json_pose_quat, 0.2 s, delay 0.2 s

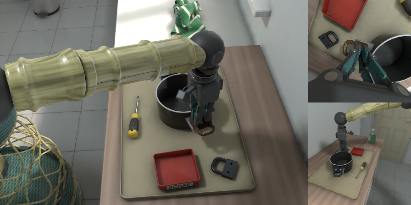R 850 -55 105, 1 0 -100, -50 87 -1, 9. Camera 845 -688 836, -13 67 -73, 99 14 -5
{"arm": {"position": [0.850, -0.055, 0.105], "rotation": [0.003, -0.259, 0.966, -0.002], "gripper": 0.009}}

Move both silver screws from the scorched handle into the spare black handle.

{"arm": {"position": [0.850, -0.055, 0.124], "rotation": [0.004, -0.259, 0.966, -0.003], "gripper": 0.000}}
